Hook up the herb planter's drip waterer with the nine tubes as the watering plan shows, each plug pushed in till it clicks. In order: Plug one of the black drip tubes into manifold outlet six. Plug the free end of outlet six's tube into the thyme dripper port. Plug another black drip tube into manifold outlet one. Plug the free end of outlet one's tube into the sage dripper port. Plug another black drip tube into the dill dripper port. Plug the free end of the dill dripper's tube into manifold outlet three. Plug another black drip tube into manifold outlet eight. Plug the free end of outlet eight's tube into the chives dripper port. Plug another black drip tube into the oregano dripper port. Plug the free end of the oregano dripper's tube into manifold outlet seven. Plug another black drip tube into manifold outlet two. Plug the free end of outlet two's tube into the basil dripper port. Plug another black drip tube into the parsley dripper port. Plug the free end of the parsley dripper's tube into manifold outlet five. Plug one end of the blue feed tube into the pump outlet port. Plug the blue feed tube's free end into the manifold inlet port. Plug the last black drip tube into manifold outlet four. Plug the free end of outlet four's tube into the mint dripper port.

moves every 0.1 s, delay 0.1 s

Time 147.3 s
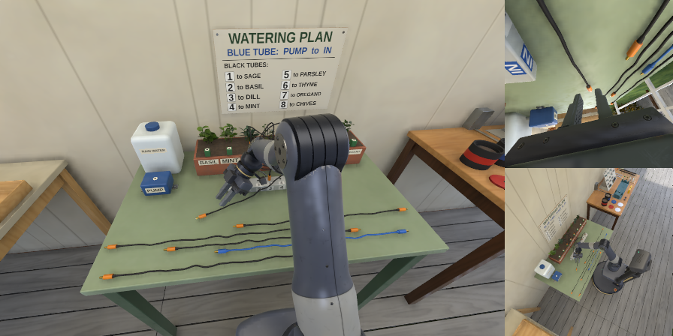C541 R470642364438572468545499411026e523549317 E494541

R492503498
R497501499
hold
hold
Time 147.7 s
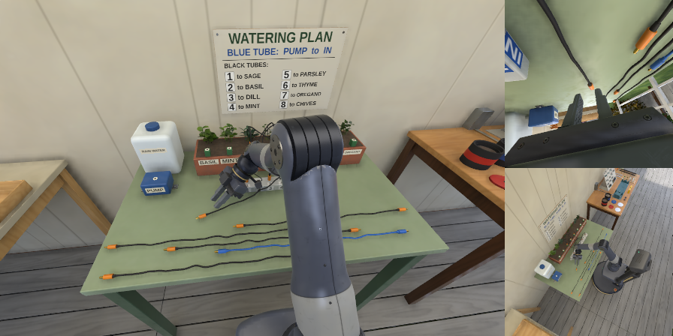C541 R467643363436570469544500410026e522549317 E494541

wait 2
R495501496500500500497
R489504493
R484507490500499500500
R483509489500498500500
